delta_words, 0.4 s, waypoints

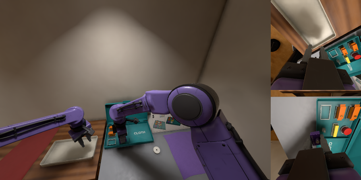R -80 523 349, 2 100 -1, -32 1 95, 31. L -289 515 321, 0 100 0, 60 0 80, 29. Base. Camera 1427, 0 47 88, 100 0 0

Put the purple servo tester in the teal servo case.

R left 80 down 24 away 26 tipaway 1 cw 10 close 31 L right 0 tipaway 0 B500500500
